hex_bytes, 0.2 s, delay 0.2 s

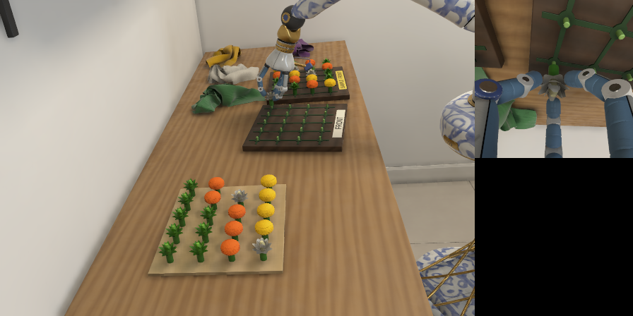R 45 591 1593, -34 94 2, -49 -16 -86, 30, tips 0 -23 146, 20 11 146, -21 11 146. Base. Camera 663, -5 45 89, 99 11 0

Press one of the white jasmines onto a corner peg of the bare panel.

8017FF806800800800E3D800800800800800800800800800800800800
